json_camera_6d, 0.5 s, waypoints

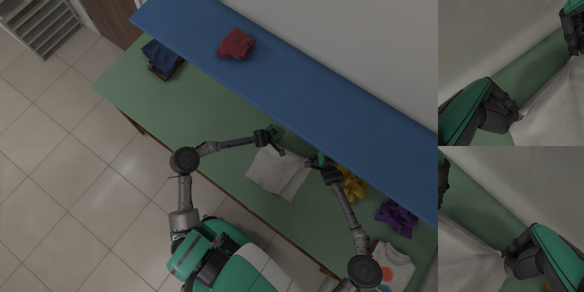R 440 70 1194, -14 22 96, 38 -89 26, 0, tips 15 43 122, 22 50 126, 5 42 123, -13 47 122, -27 49 109. L 273 -21 1224, 11 38 92, -70 69 -20, 0, tips 17 -40 123, 22 -49 125, 4 -47 125, -13 -47 121, -28 -49 109. Base. Camera 1219, 0 -27 -96
{"right": {"position": [0.440, 0.070, 1.194], "rotation": [-0.914, -0.402, -0.043, 0.378, -0.887, 0.264], "gripper": 0.000, "thumb": [0.015, 0.043, 0.122], "index": [0.022, 0.050, 0.126], "middle": [0.005, 0.042, 0.123], "ring": [-0.013, 0.047, 0.122], "little": [-0.027, 0.049, 0.109]}, "left": {"position": [0.273, -0.021, 1.224], "rotation": [0.708, 0.620, -0.339, -0.698, 0.688, -0.198], "gripper": 0.000, "thumb": [0.017, -0.040, 0.123], "index": [0.022, -0.049, 0.125], "middle": [0.004, -0.047, 0.125], "ring": [-0.013, -0.047, 0.121], "little": [-0.028, -0.049, 0.109]}, "base": [0.000, 0.000, 0.000]}

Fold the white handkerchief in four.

{"right": {"position": [0.459, 0.052, 1.221], "rotation": [-0.908, -0.419, -0.018, 0.401, -0.880, 0.255], "gripper": 0.000, "thumb": [0.020, 0.073, 0.104], "index": [0.018, 0.025, 0.113], "middle": [0.005, 0.036, 0.119], "ring": [-0.013, 0.047, 0.122], "little": [-0.027, 0.050, 0.109]}, "left": {"position": [0.291, -0.040, 1.246], "rotation": [0.716, 0.617, -0.326, -0.690, 0.697, -0.195], "gripper": 0.000, "thumb": [0.020, -0.075, 0.103], "index": [0.018, -0.025, 0.112], "middle": [0.005, -0.035, 0.118], "ring": [-0.013, -0.047, 0.121], "little": [-0.028, -0.049, 0.109]}, "base": [0.000, 0.000, 0.000]}
